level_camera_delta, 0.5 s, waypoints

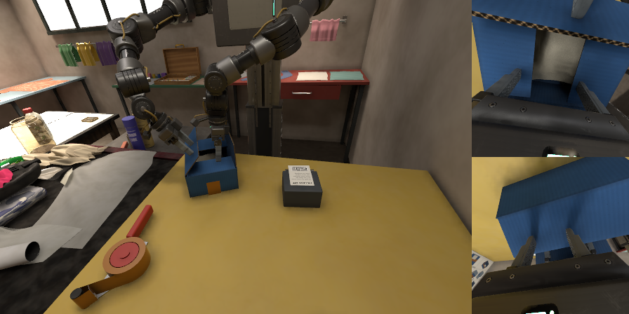R -206 401 708, 57 82 9, -15 -1 99, 60. L -112 454 756, -12 99 -2, -14 0 99, 110. Base. Camera 1366, -4 54 84, 100 8 0

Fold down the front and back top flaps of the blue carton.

R516520501500501499499 L498501500500500501501 B500500500
